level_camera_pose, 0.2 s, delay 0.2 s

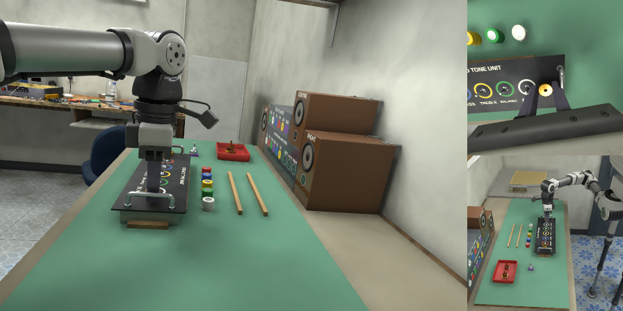R -115 207 454, 0 100 0, 25 0 -97, 28. Base. Camera 272, 3 27 96, 99 -12 0
R471552363500600500525500403028 B500500500

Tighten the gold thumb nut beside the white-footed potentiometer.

R471552364499600500591500459029
